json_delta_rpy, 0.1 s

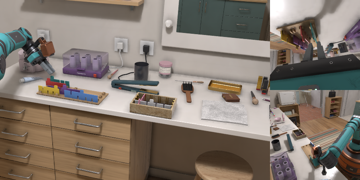R 860 422 85, 17 -68 -71, 97 24 0, 14. Camera -255 -737 690, 79 46 -41, 52 -85 3

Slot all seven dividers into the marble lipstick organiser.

{"arm": {"position": {"x": 0.3, "y": -0.3, "z": -5.5}}}
